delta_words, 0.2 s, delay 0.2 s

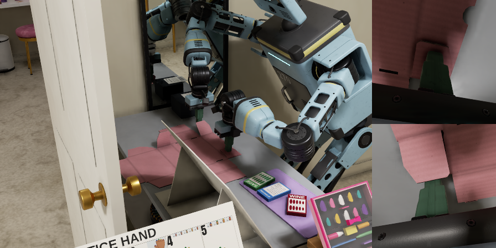R 25 832 1707, -4 100 6, -88 -1 -47, 0. L 133 854 1509, -6 99 11, 89 1 46, 0. Base. Camera 875, -2 44 90, 100 3 0

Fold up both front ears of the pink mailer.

R right 1 near 3 tipaway 0 open 1 L down 8 away 1 tipaway 0
